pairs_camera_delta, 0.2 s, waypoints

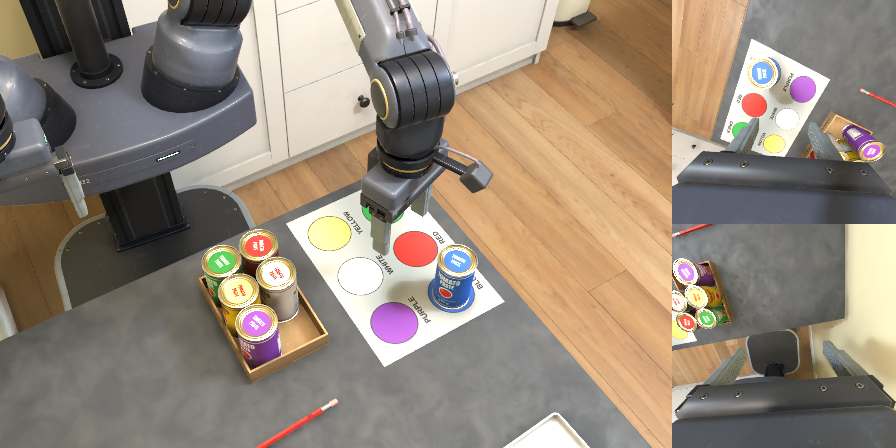R -348 -3 813, 1 62 79, -91 33 -25, 110. L 82 1 921, 1 62 78, -64 61 -47, 70. Camera 874, -1 -62 -79

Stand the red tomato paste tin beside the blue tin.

R: position x=+0 y=+0 z=+0 rotation rx=-0.1 ry=+0.0 rz=+0.0 | L: position x=-28 y=-2 z=+2 rotation rx=+0.1 ry=+5.8 rz=+7.5
